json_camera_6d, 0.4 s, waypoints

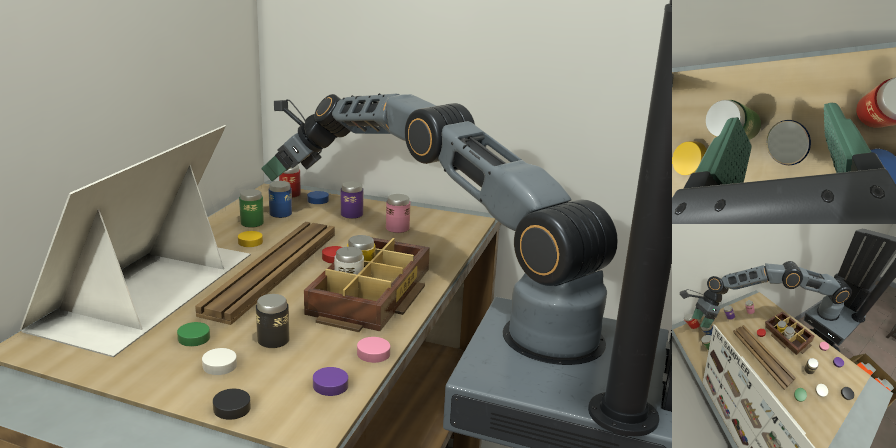R -130 -130 1706, -70 53 48, 33 -35 87, 70. Base. Camera 1444, 0 -93 -38
{"arm": {"position": [-0.130, -0.130, 1.706], "rotation": [-0.636, -0.769, -0.068, 0.333, -0.352, 0.875], "gripper": 0.070}, "base": [0.000, 0.000, 0.000]}

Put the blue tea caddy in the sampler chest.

{"arm": {"position": [-0.131, -0.094, 1.718], "rotation": [-0.637, -0.768, -0.068, 0.332, -0.353, 0.875], "gripper": 0.063}, "base": [0.000, 0.000, 0.000]}
